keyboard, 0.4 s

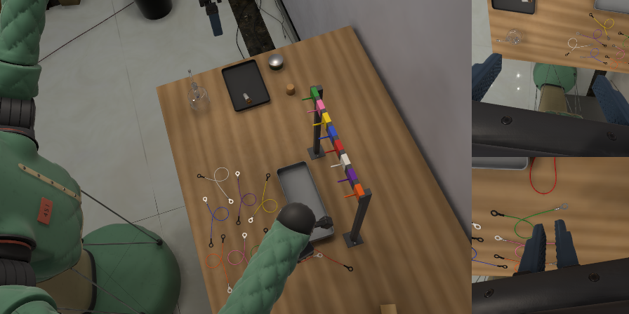R -18 1207 328, -8 100 -3, 52 2 -86, 13. L -160 781 776, 0 100 0, 18 0 -98, 110. Camera 2136, -12 89 45, 99 14 0

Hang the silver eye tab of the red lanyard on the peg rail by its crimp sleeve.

R> d40 f61 w3 e18 L> d1
